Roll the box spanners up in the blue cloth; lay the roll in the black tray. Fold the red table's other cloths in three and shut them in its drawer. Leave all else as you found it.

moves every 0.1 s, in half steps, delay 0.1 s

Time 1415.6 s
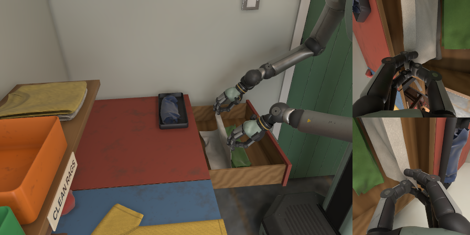C533 R551672533435576501424435501000t500500642i523494642m500513649r477494642e670601566 L558672463435575514573566484000t500498641i523505642m500485650r477505642e641602382

R478512496 L476512497
R479514498499500498500 L478514496
R480516498 L480514496
R479514498 L479514498499500498500
R480514496 L478516496
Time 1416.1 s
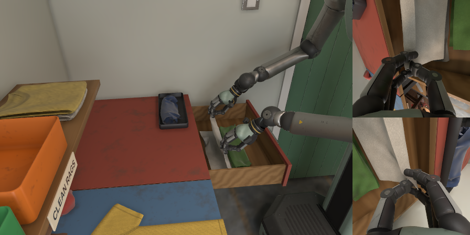C533 R545676532436577501423436501000t500500642i523494642m500513649r477494642e664603562 L552676463436576514574565484000t500498641i523505642m500485650r477505642e638602385

R480516496 L478516496
R480516498 L480516498
R482516497501500497500 L480516496
R482518497 L480518496499500498500
R482520497 L482518497
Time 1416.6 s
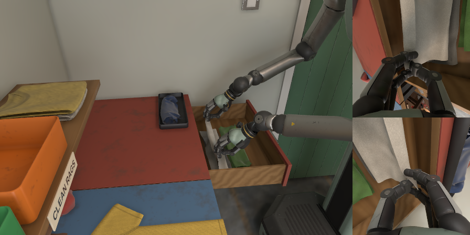C533 R539681532436577501423436501000t500500642i523494642m500513649r477494642e658605558 L545681462437576514574565483000t500498641i523505642m500485650r477505642e636602390

R485520498 L484520497
R485520498 L485520498
R487520498499500498500 L486520496
R487518498 L487518498501500497500
R489516497 L488518495
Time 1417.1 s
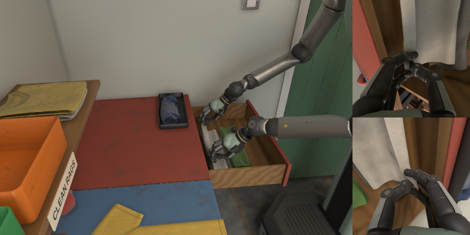C533 R534688531437578501422437501000t500500642i523494642m500513649r477494642e652606554 L541687462438577514575564483000t500498641i523505642m500485650r477505642e633601396

R491514497 L489514497
R493510498 L493510498
R497504499 L497504497
hold
L502498499
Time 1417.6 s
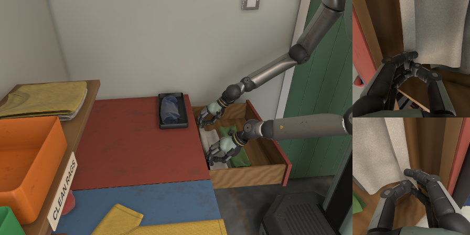C533 R532691531437578501422437501000t500500642i523494642m500513649r477494642e648606552 L538691461438578514576563483000t500498641i523505642m500485650r477505642e631601400

hold
R502498499
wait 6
R506500500499500498500 L508500500
R512502498 L513502500499500498500
R516502499501500497500 L516504499499500496500
R519502500501502496500 L516502499499500496500
